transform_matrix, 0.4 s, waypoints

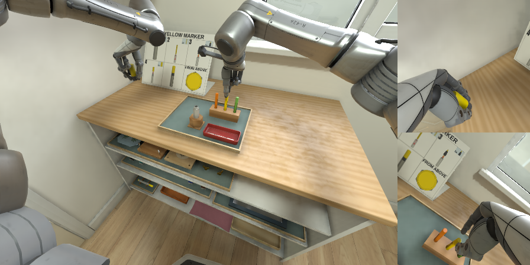R 699 44 132, 0 0 -100, 99 -16 0, 11, tips 15 31 134, 16 70 136, 7 47 80, -11 43 71. L 678 432 163, 0 0 -100, 2 -100 0, 13, tips 16 -35 134, 26 -64 135, 6 -64 135, -11 -47 60. Base. Camera 137 22 417, 72 18 -68, 24 -97 0
right matrix: 0.159 0.987 0.001 0.699 0.987 -0.159 0.004 0.044 0.004 0.000 -1.000 0.132; gripper: 0.011; thumb: 0.015 0.031 0.134; index: 0.016 0.070 0.136; middle: 0.007 0.047 0.080; ring: -0.011 0.043 0.071
left matrix: 1.000 0.020 -0.002 0.678 0.020 -1.000 -0.002 0.432 -0.002 0.002 -1.000 0.163; gripper: 0.013; thumb: 0.016 -0.035 0.134; index: 0.026 -0.064 0.135; middle: 0.006 -0.064 0.135; ring: -0.011 -0.047 0.060
base: 0.000 0.000 0.000

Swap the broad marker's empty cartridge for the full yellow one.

right matrix: 0.159 0.987 0.000 0.699 0.987 -0.159 0.004 0.043 0.004 0.000 -1.000 0.108; thumb: 0.015 0.032 0.134; index: 0.016 0.069 0.136; ring: -0.011 0.043 0.070
left gripper: 0.000; thumb: 0.010 -0.051 0.129; index: 0.024 -0.054 0.133; middle: 0.006 -0.058 0.132
